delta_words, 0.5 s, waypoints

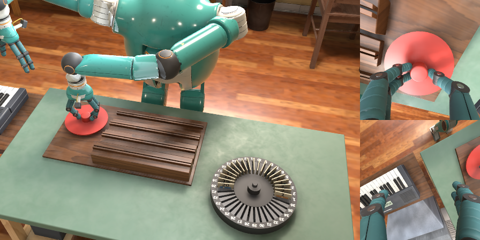R -587 846 1142, 0 100 0, 80 0 -60, 126, tips 0 -75 146, 12 74 147, -12 74 147. L -339 993 1007, 0 100 1, -100 0 -6, 30, tips 0 24 146, 12 -24 146, -12 -23 147. Base. Camera 1039, 0 71 70, 100 0 0

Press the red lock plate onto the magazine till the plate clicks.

Ri500500500m500500500 L right 70 up 54 near 39 tipaway 0 close 19t500468484i500523491m500525490 B500500500
